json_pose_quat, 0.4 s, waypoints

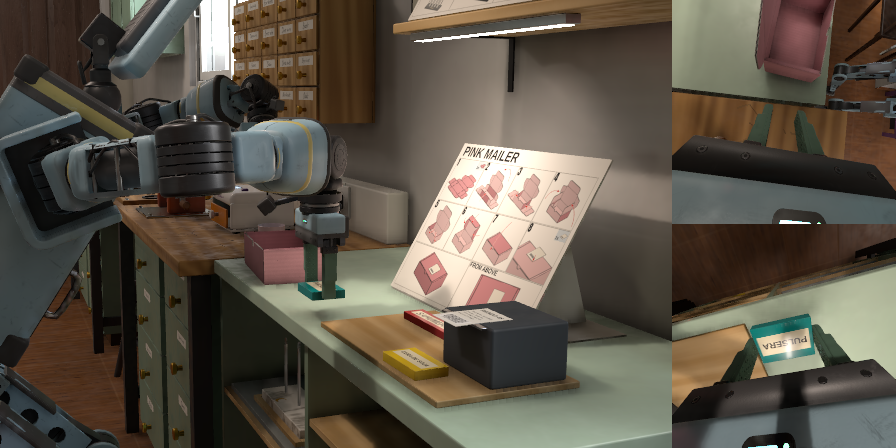R 457 -336 51, 0 0 -100, -5 100 0, 74. L 509 244 176, -1 -50 -87, -100 3 0, 32. Base. Camera 69 -1664 362, 30 94 -15, 95 -30 0
{"right": {"position": [0.457, -0.336, 0.051], "rotation": [0.002, -0.027, 1.000, 0.000], "gripper": 0.074}, "left": {"position": [0.509, 0.244, 0.176], "rotation": [0.186, 0.674, -0.691, 0.181], "gripper": 0.032}, "base": [0.000, 0.000, 0.000]}

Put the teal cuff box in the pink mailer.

{"right": {"position": [0.460, -0.327, 0.091], "rotation": [0.002, -0.018, 1.000, -0.001], "gripper": 0.070}, "left": {"position": [0.508, 0.244, 0.175], "rotation": [0.186, 0.670, -0.695, 0.184]}, "base": [0.000, 0.000, -0.001]}
